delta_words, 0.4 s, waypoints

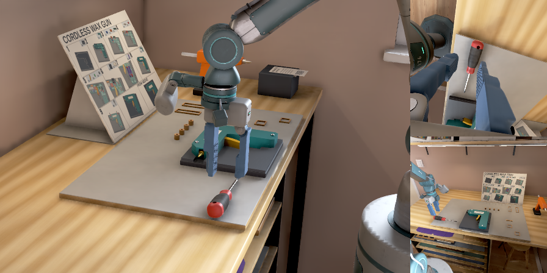R 44 527 1249, 0 100 0, -96 0 28, 42. Base. Camera 628, 2 35 94, 100 -5 0

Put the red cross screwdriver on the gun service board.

R up 50 tipaway 1 B500500500
